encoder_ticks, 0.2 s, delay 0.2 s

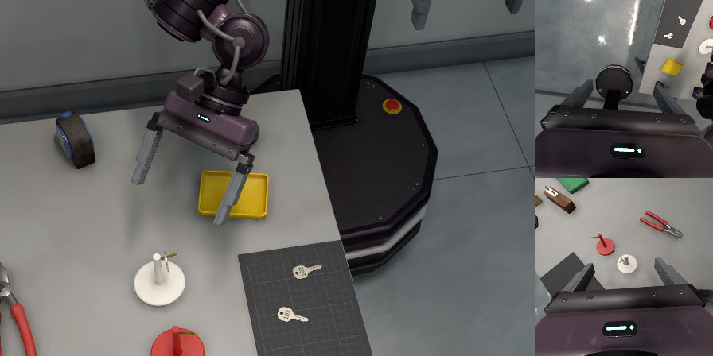R joints 8 45 0 106 -55 -76 108, 548 -451 158, 51 -49 -71, -69 -72 0, 110. L joints 130 -14 -118 61 -78 52 161, 504 -92 361, 0 0 -100, 0 -100 0, 110. Torso joints 811. Camera 1167 -551 1097, -54 19 -82, 26 96 4
2144,2565,2047,3251,1426,1188,3272,110,3529,1888,709,2741,1161,2636,3876,110,811

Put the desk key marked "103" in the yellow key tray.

2162,2510,2036,3251,1452,1099,3268,110,3529,1887,709,2740,1161,2637,3876,110,811
